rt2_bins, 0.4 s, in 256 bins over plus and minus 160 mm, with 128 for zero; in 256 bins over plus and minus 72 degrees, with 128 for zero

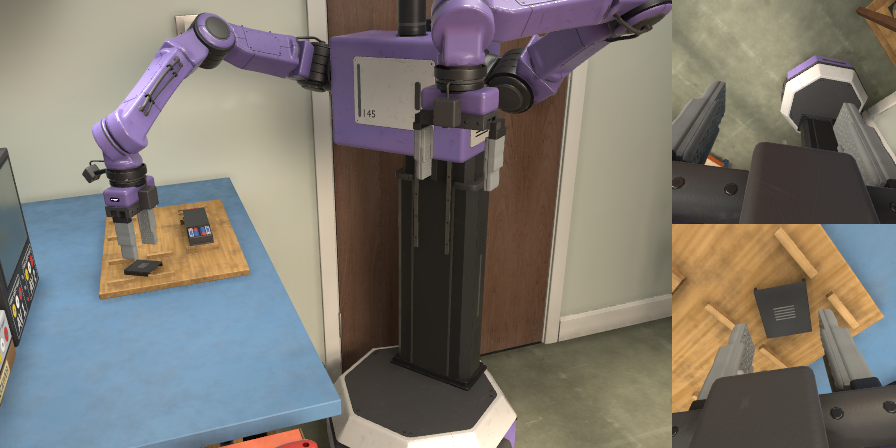R 637 -242 65, 0 0 -100, 93 37 0, 57. L 489 326 250, 0 0 -100, 0 -100 0, 94. Camera 1266 699 526, -74 -56 -38, -59 80 -4

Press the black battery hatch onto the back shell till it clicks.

0 128 128 121 128 128 128 100 128 128 128 128 128 128 0
